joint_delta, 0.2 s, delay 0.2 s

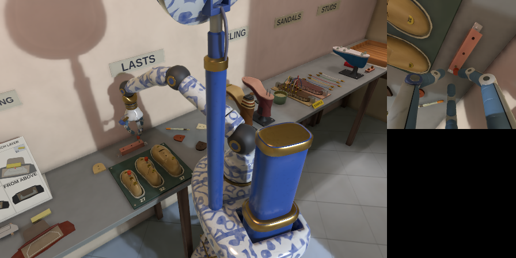R joints -34 54 8 64 -8 63 25, 529 364 111, -1 -1 -100, 96 29 -1, 30, tips 0 -23 147, 20 12 147, -20 11 146. Torso joints 535. Base. Camera -612 361 922, 78 -21 -59, -29 -96 -5

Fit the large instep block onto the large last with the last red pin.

R507540502456494500470501t500500500i500500500m500501500 B500500500
